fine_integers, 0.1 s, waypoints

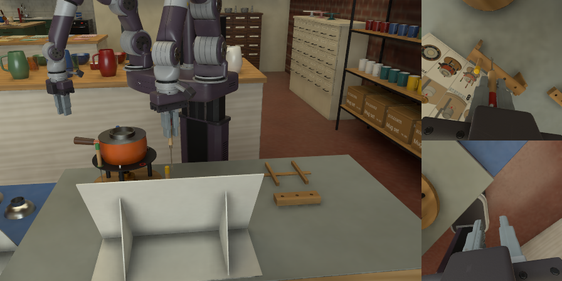R 387 -266 238, -1 0 -100, 10 -99 0, 25. L 403 291 279, 0 0 -100, -95 33 0, 13. Base. Camera 1108 936 645, -75 -54 -38, -58 82 -1
38719,-26608,23806,31367,1611,-103,2514,40273,29096,27877,-18220,25579,82,1310,0,0,0

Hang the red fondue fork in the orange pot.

38715,-26616,23808,31377,1611,-91,2514,39749,23625,28700,-18283,25552,27,2,8,25,-10
